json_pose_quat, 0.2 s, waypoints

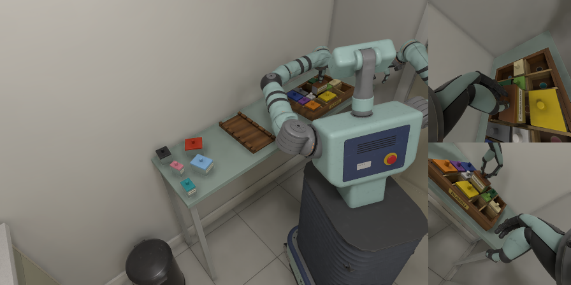R 461 -359 142, 0 0 -100, 92 39 0, 36, tips 13 15 104, 20 64 106, 5 63 106. L 581 -125 131, -2 1 -100, -87 49 2, 7, tips 13 -29 104, 21 -47 105, 5 -48 104. Base. Camera -601 577 978, 73 -7 -68, -21 -97 -13
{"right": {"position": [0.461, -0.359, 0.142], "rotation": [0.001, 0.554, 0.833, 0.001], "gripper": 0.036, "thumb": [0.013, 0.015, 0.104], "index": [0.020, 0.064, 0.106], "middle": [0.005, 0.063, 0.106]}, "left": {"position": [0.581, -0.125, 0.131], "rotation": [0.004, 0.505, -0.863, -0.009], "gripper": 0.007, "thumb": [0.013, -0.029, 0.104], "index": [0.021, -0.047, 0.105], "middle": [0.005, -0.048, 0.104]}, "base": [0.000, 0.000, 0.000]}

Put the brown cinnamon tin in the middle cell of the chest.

{"right": {"thumb": [0.013, 0.016, 0.104], "index": [0.020, 0.064, 0.105], "middle": [0.005, 0.064, 0.106]}, "left": {"rotation": [0.007, 0.505, -0.863, -0.010], "gripper": 0.000, "thumb": [0.015, -0.040, 0.101], "index": [0.018, -0.038, 0.102], "middle": [0.005, -0.045, 0.102]}}
